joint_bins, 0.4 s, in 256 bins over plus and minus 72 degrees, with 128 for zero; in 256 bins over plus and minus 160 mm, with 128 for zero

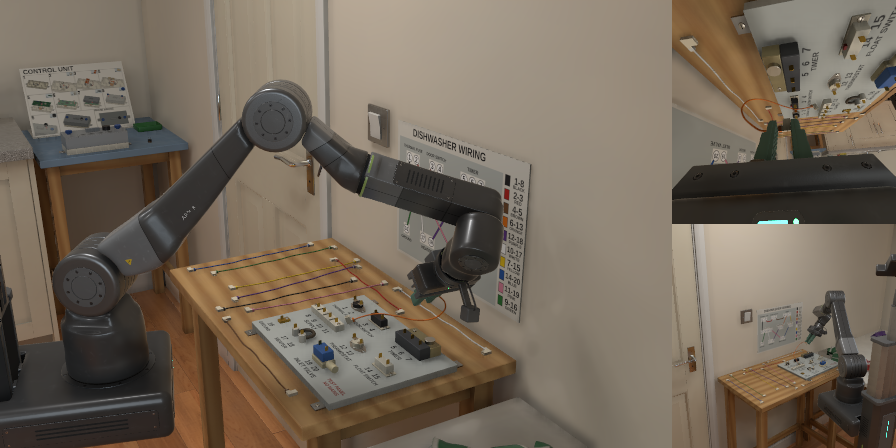R joints 17 56 51 39 97 -123, 631 -85 121, -15 70 -70, -98 -20 1, 17. Torso joints 462. Base. Camera 215 -1306 723, 19 92 -34, 98 -21 -1

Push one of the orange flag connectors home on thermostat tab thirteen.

131 136 127 129 131 118 0 128 128 128 128
